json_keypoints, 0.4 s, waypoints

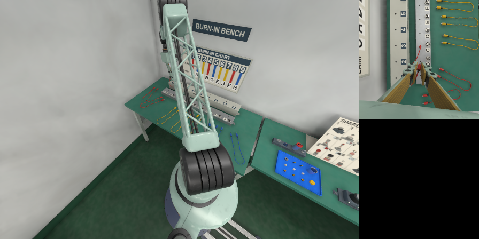R 666 -684 995, -21 4 -98, 15 99 0, 13. Base. Camera 23 147 1648, 36 -52 -78, -82 -57 0
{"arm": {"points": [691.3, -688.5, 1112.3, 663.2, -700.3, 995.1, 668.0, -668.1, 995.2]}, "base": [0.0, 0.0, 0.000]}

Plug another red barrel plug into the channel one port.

{"arm": {"points": [661.7, -749.9, 1102.6, 691.1, -764.0, 986.7, 693.9, -743.9, 986.7]}, "base": [-0.1, 0.0, 0.000]}
